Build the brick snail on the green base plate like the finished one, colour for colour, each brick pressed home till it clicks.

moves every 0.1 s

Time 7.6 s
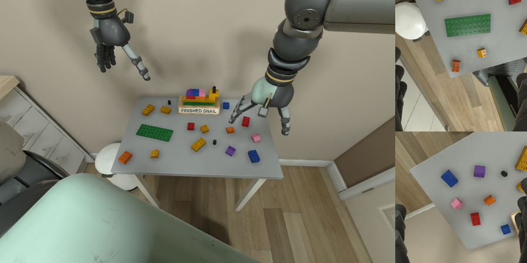C553 R541589330500600499409501541126t500425645i523574647m500574647r477574647e590501275 L441572368500600500591500458126t500576645i523426647m500426647r477426647e402485304

R501499498 L501499498
L500499498
L498499498500499500500
R500500499 L496499498501497499500
L493499498501496499500
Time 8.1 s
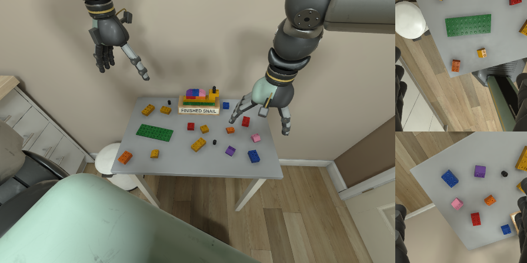C553 R541589330500600499409501541126t500425645i523574647m500574647r477574647e590501275 L440572368500600500592500460126t500576645i523426647m500426647r477426647e401486303

L490499498500495499500
L488499498500493498500e493502495
L486500497501491498500e490503493
L484501496501490497500e487506492
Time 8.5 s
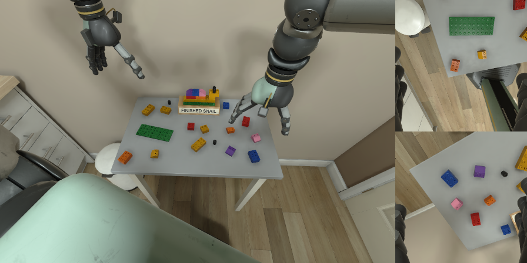C553 R541589330500600499409501541126t500425645i523574647m500574647r477574647e590501275 L435572368503600501595498470126t500576645i523426647m500426647r477426647e397487300

L482503495501489497500e484508491
L480504494500488496500e483510491
L480506493500486495500e482512490
L481509493499486495500e481514490
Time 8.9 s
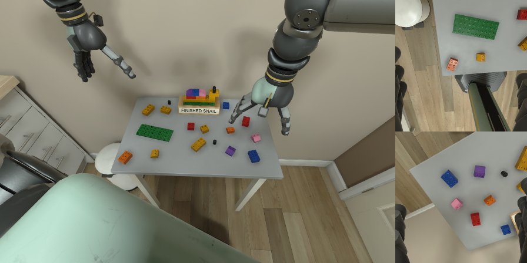C553 R541589330500600499409501541126t500425645i523574647m500574647r477574647e590501275 L426574366509600502599491489126t500576645i523426647m500426647r477426647e388492295

L483511492499486495500e481516491
L485513491498485494500e479519491
L487516490497484493500e479522491
L490519489497484492500e480524492
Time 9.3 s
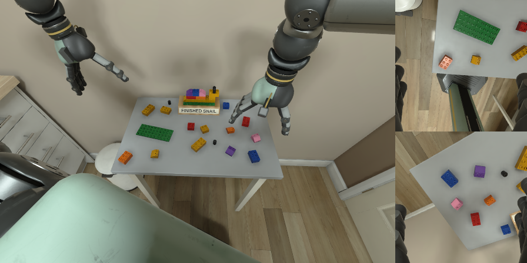C553 R541589330500600499409501541126t500425645i523574647m500574647r477574647e590501275 L419581363518598502598482512126t500576645i523426647m500426647r477426647e379500290

L495521489496485492500e481527493
L500523489495486492500e483529497
L505525489494486492500e484532499
L511526490493487491500e486534502
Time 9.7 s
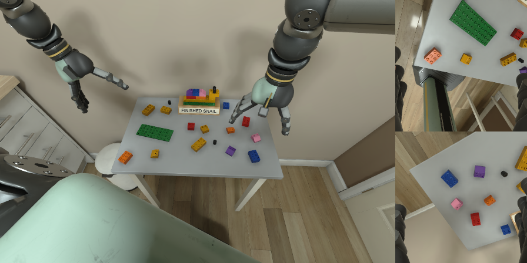C553 R542589330500600499409501541126t500425645i523574647m500574647r477574647e590501275 L419591358531595501589471535126t500576645i523426647m500426647r477426647e371513287

L516526490493488491500e489536505
L521525490492489492500e491536507
L527524490492491493500e495534511
R501499498 L533523491492492493500e498535514
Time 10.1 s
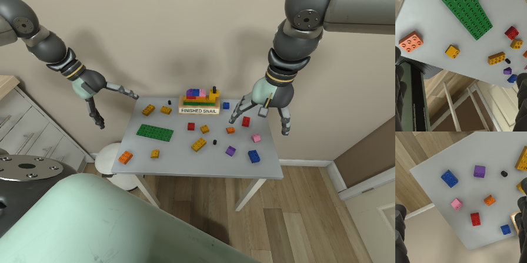C553 R542590330500600499409501541126t500425645i523574647m500574647r477574647e591501275 L429603354543590496578466553126t500576645i523426647m500426647r477426647e367528289

L537521491491494493500e500534517
L540518491491495495500e504530521
L542515490491496496500e508528524
L543512489492497497500e511525525
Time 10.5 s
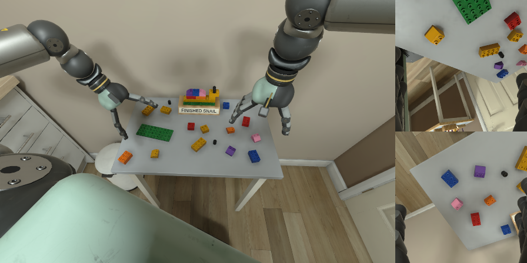C553 R542589330500600499409501541126t500425645i523574647m500574647r477574647e590501275 L446612350551585487570468564126t500576645i523426647m500426647r477426647e368542298

L543509489493498499500e514520527
L543506488493499500500e516517528
Re499500501 L541504488494500501500e519511529
L538503488495501503500e520506529
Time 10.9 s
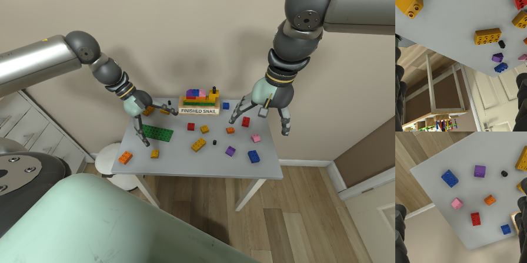C553 R542590330500600499409501541126t500425645i523574647m500574647r477574647e590501275 L465616346551583479569475568126t500576645i523426647m500426647r477426647e374549309

L537501488496501505500e523501531
L532500488496500506500e523497529
L527499489498500506500e521493525
L522498490499500507500e522489522
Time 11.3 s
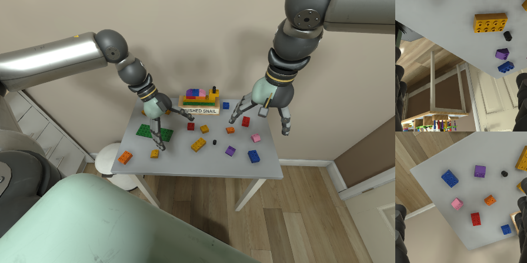C553 R541589330500600499409501541126t500425645i523574647m500574647r477574647e590501275 L477616342545586474570484569126t500576645i523426647m500426647r477426647e384548321

L518498491500500509500e523486523
L514498493502499509500e522482518
L511498494503499509500e522478515
L507497496503498509500e521479513
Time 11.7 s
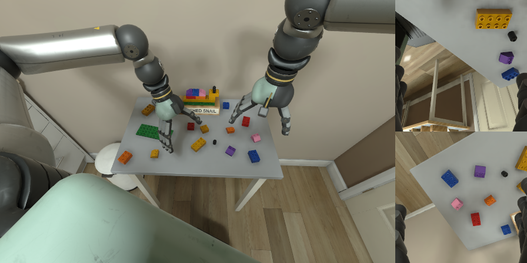C553 R541589330500600499409501541126t500425645i523574647m500574647r477574647e590501275 L484615339534591476571492570126t500576645i523426647m500426647r477426647e393539329

L504497499504498510500e521480513
L501497500504497510500e520477510
L499497501505497509500e516475506
L497495503505497508500e516477504
